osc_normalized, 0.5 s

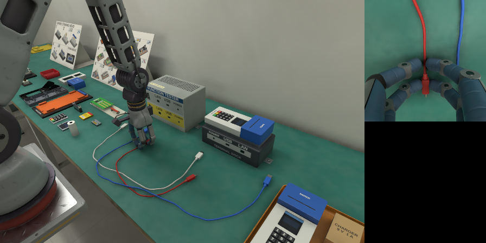R 655 41 12, -3 1 -100, 16 99 0, 5, tips 18 -12 144, 18 9 143, -18 12 144, -18 -12 144. Base. Camera 300 -528 525, 59 59 -55, 68 -73 -6

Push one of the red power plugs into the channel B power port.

[0.003, -0.001, -0.003, -0.006, 0.005, -0.001, 0.62, 0.000, -0.001, 0.000, 0.000, -0.001, -0.002, 0.000, 0.023, 0.005, 0.000, -0.023, 0.004, 0.000, 0.000, 0.000]
